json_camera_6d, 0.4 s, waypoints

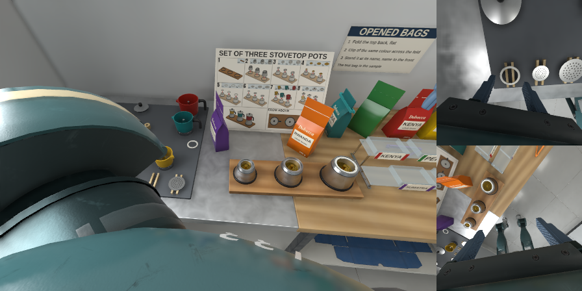R 355 -35 253, 0 68 73, 71 52 -48, 110. L -509 63 587, 0 67 74, 92 28 -26, 58. Base. Head 45 47. Camera 537, 0 -68 -73
{"right": {"position": [0.355, -0.035, 0.253], "rotation": [0.707, -0.516, 0.483, 0.707, 0.516, -0.483], "gripper": 0.110}, "left": {"position": [-0.509, 0.063, 0.587], "rotation": [0.383, -0.685, 0.619, 0.924, 0.282, -0.259], "gripper": 0.058}, "base": [0.000, 0.000, 0.000], "head": [0.786, 0.819]}

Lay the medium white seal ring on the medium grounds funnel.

{"right": {"position": [0.355, -0.036, 0.253], "rotation": [0.707, -0.516, 0.483, 0.707, 0.516, -0.484], "gripper": 0.110}, "left": {"position": [-0.507, 0.087, 0.614], "rotation": [0.383, -0.685, 0.619, 0.924, 0.282, -0.259], "gripper": 0.058}, "base": [0.000, 0.000, 0.000], "head": [0.785, 0.818]}
